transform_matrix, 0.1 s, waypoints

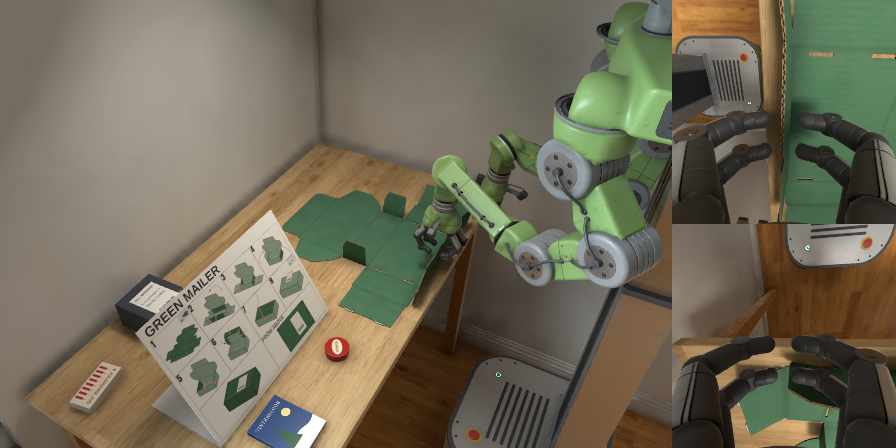R 303 -195 46, 11 -9 -99, 2 100 -8, 14, tips 19 -15 130, 18 15 130, -18 15 130, -18 -14 131. L 357 42 67, 0 0 -100, 100 -2 0, 24, tips 18 20 131, 18 -20 131, -18 -20 130, -18 20 131. Base. Camera 46 1112 1042, 39 -67 -63, -87 -49 -1
right matrix: -0.994 0.025 0.105 0.303 0.016 0.996 -0.086 -0.195 -0.107 -0.084 -0.991 0.046; gripper: 0.014; thumb: 0.019 -0.015 0.130; index: 0.018 0.015 0.130; middle: -0.018 0.015 0.130; ring: -0.018 -0.014 0.131
left matrix: 0.024 1.000 0.001 0.357 1.000 -0.024 0.001 0.042 0.001 0.001 -1.000 0.067; gripper: 0.024; thumb: 0.018 0.020 0.131; index: 0.018 -0.020 0.131; middle: -0.018 -0.020 0.130; ring: -0.018 0.020 0.131
base: 0.000 0.000 0.000

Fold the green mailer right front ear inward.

right matrix: -0.995 0.015 0.103 0.303 0.006 0.996 -0.087 -0.195 -0.104 -0.086 -0.991 0.035; gripper: 0.013; thumb: 0.019 -0.016 0.129; ring: -0.018 -0.015 0.131
left matrix: 0.024 1.000 0.004 0.358 1.000 -0.024 -0.002 0.042 -0.002 0.004 -1.000 0.052; gripper: 0.013; thumb: 0.018 0.015 0.131; index: 0.018 -0.015 0.131; middle: -0.018 -0.015 0.130; ring: -0.018 0.015 0.131
